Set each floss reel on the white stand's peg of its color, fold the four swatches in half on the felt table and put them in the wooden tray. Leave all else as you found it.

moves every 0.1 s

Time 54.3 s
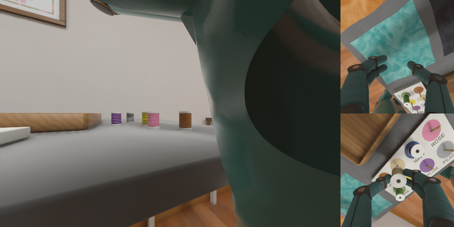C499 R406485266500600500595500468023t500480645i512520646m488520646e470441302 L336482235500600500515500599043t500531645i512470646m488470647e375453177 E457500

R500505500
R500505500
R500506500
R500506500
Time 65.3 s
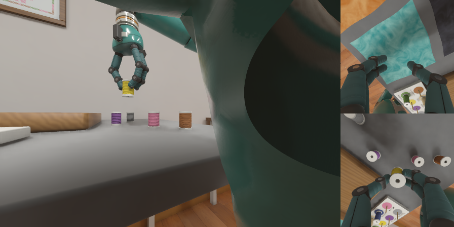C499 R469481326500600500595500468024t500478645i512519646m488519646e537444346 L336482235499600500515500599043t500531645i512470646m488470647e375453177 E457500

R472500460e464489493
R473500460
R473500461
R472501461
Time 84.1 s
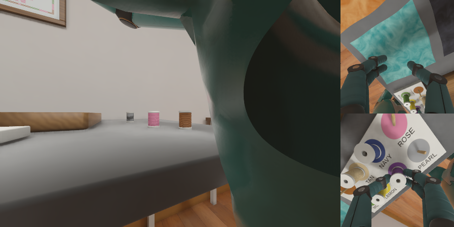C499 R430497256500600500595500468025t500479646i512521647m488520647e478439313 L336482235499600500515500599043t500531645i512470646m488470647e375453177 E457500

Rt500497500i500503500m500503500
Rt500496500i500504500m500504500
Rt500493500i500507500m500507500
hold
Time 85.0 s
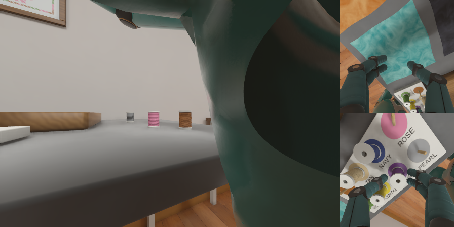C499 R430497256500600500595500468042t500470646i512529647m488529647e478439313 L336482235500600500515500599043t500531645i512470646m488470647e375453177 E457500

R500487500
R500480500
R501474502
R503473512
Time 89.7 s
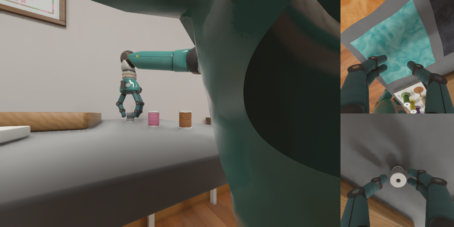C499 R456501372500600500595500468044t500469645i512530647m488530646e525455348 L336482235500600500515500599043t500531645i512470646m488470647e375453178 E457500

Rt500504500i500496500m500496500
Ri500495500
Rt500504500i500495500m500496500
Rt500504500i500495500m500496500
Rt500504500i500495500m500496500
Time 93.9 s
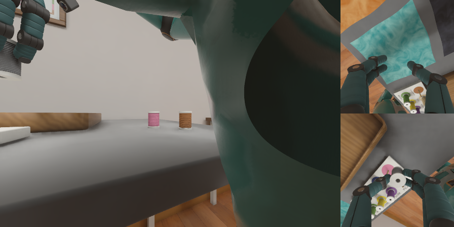C499 R447481281500600500595500468023t500479645i512519646m488519646e503434332 L336482235500600500515500599043t500531645i512470646m488470647e375453177 E457500

R496500459e480488479
R497500465
R498501472
R498504481
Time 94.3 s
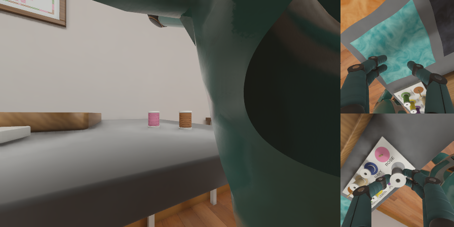C499 R446481266500600500595500468023t500479645i512519646m488519646e495430324 L336482235499600500515500599043t500531645i512470646m488470647e375453177 E457500

R499506488
R500504495
hold
R500500500
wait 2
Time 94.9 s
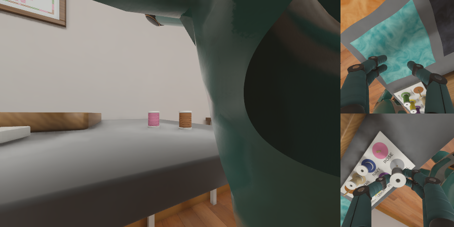C499 R446483264500600500595500468023t500479645i512519646m488519646e493430322 L336482235500600500515500599043t500531645i512470646m488470647e375453177 E457500

R499502500
R499505499
R499506499
R499505499
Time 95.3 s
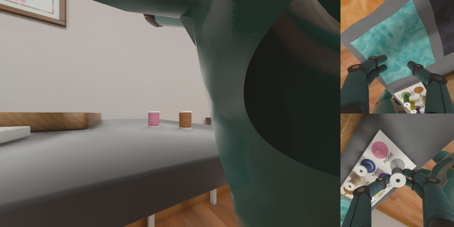C499 R446485264500600500595500468023t500479645i512519646m488519646e492431322 L336482235500600500515500599043t500531645i512470646m488470647e375453177 E457500

R500505500
R500505500
R500505500
R500505500
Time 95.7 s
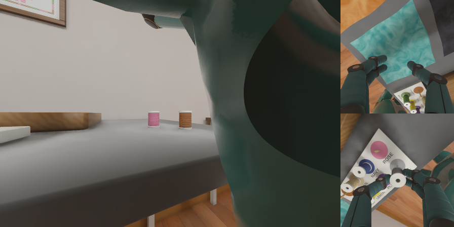C499 R446487264500600500595500468023t500479645i512519646m488519646e491432323 L336482235500600500515500599043t500531645i512470646m488470647e375453177 E457500

R500505500
R500505500
R500506500
R500506500
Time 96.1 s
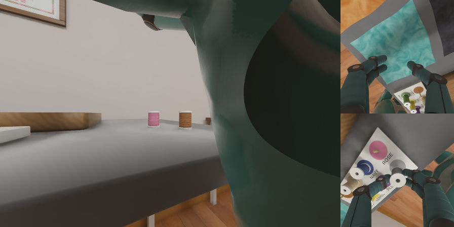C499 R445489264500600500595500468023t500479645i512519646m488519646e491433323 L336482235500600500515500599043t500531645i512470646m488470647e375453177 E457500

R500505500
R500505500
R500505500
R500505500
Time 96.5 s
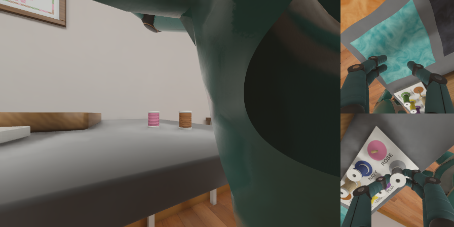C499 R446491264500600500595500468023t500479645i512519646m488519646e490434323 L336482235500600500515500599043t500531645i512470646m488470647e375453177 E457500

R500505500
R500505500
R500505500
R500505500
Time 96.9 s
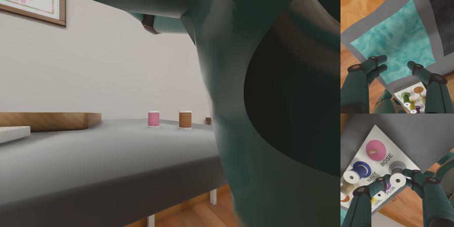C499 R445494264500600500595500468023t500479645i512519646m488519646e490435324 L336482235500600500515500599043t500531645i512470646m488470647e375453177 E457500

R500505500
R500505500
R500505500
R500505500
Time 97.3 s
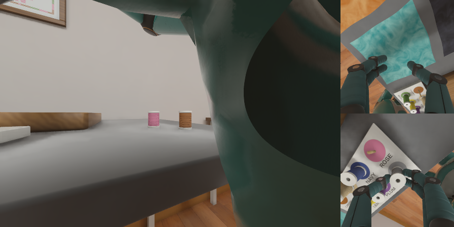C499 R445496264500600500595500468023t500479645i512519646m488519646e490436324 L336482235500600500515500599043t500531645i512470646m488470647e375453177 E457500

R500504500
R500503500
R500502500
R500502500
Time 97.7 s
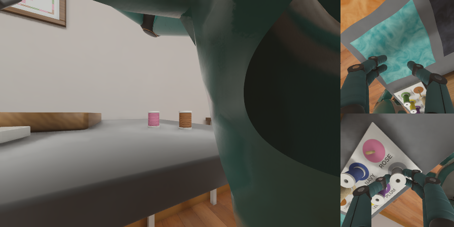C499 R445497264500600500595500468023t500479645i512519646m488519646e489437324 L336482235499600500515500599043t500531645i512470646m488470647e375453177 E457500

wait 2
Rt500508498i500493498m500496500
Rt500503499i500498499m500499500
Rt500499500i500501500m500501500
Rt500498500i500502500m500502500
Rt500497500i500503500m500503500
Rt500496500i500504500m500504500
Rt500493500i500507500m500506500
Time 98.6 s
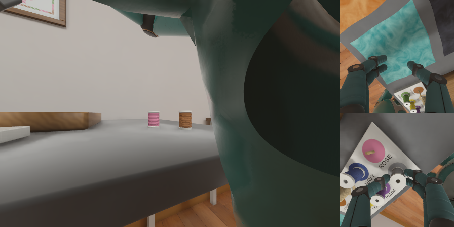C499 R445497264500600500595500468029t500476646i512522646m488522646e489437324 L336482235500600500515500599043t500531645i512470646m488470647e375453177 E457500

Rm500506500
hold
hold
hold
hold
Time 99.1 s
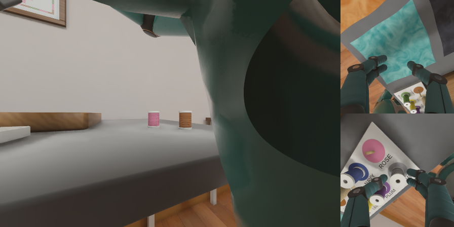C499 R445497264500600500595500468042t500470646i512529646m488529646e489437324 L336482235500600500515500599043t500531645i512470646m488470647e375453177 E457500

R500494500t500495500i500505500m500505500
R500487500
R500480500
R501475502
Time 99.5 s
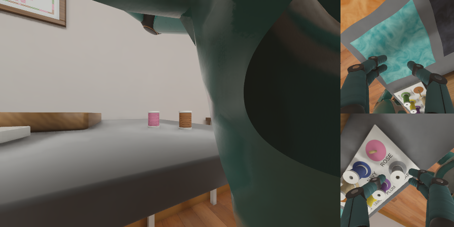C499 R446492264500600500595500468050t500466646i512533646m488533646e490435324 L336482235500600500515500599043t500531645i512470646m488470647e375453177 E457500

R507473510
R514476520i500501500e524489511
R521487530
R525497536
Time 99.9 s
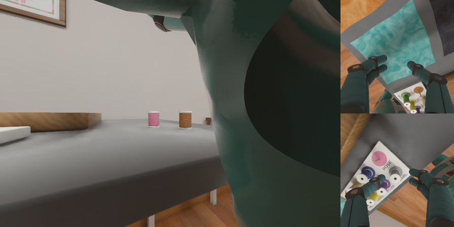C499 R451483272499600500595500468052t500465646i512534646m488533646e500431328 L336482235500600500515500599043t500531645i512470646m488470647e375453177 E457500

R526502539
R526502539
R527502539
R528502539
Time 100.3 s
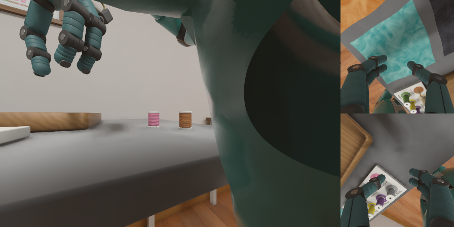C499 R461484287499600500595500468052t500465646i512534646m488533646e517436339 L336482235500600500515500599043t500531645i512470646m488470647e375453177 E457500

R527502539e545511515
R526502539e546510511
R526502539e545511508
R526502538e544511505
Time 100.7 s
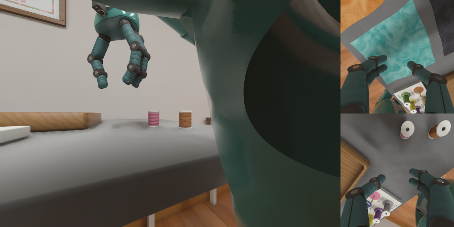C499 R475485306499600500595500468052t500465646i512534646m488533646e537441345 L336482235500600500515500599043t500531645i512470646m488470647e375453177 E457500

R525502536
R524502534
R520503530
R516504524
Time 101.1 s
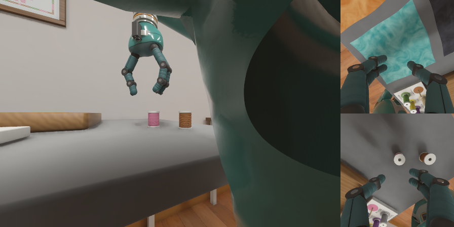C499 R484486319500600500595500468052t500465646i512534646m488533646e553446345 L336482235500600500515500599043t500531645i512470646m488470647e375453177 E457500

R511507516
R506508508
R502506503
hold
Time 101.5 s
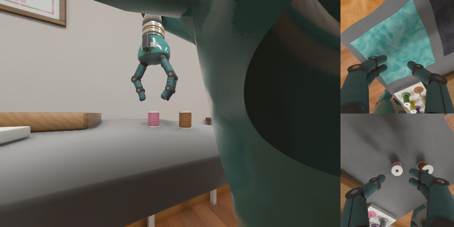C499 R489489326500600500595500468052t500465646i512534646m488533646e558448344 L336482235500600500515500599043t500531645i512470646m488470647e375453177 E457500

hold
R500500500
Rt500504500i500496500m500497500
R500503500t500503500i500498500m500498500
R499506500t500503500i500497500m500497500
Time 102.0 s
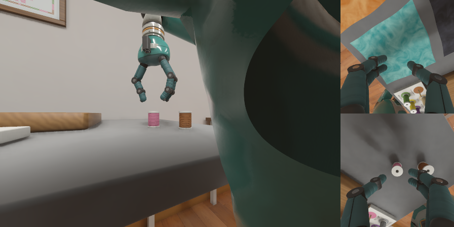C499 R488490326500600500595500468047t500468646i512532646m488532646e558448344 L336482235500600500515500599043t500531645i512470646m488470647e375453177 E457500

R499510500t500503499i500498500m500497500
R499513500t500508498i500494499m500494499
R500515500t500501500i500499500m500499500
R500517500t500498501
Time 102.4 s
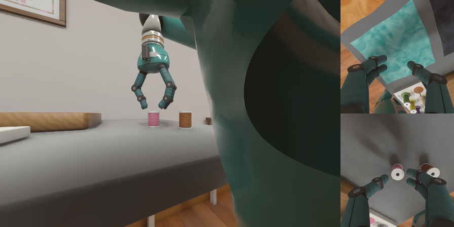C499 R488495326500600500595500468040t500472645i512528646m488528646e559450345 L336482235500600500515500599043t500531645i512470646m488470647e375453177 E457500

R500516500
R500514500
R500511500m500501500
R500507500
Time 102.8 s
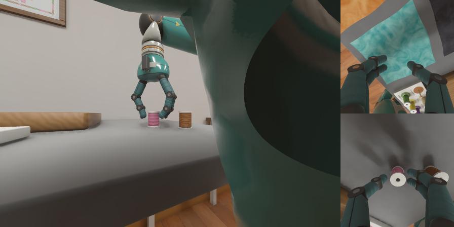C499 R488501326500600500595500468043t500469646i512529646m488529646e559452345 L336482235500600500515500599043t500531645i512470646m488470647e375453177 E457500

hold
R500501500
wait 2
Rt500504500i500496500m500496500
Rt500505500
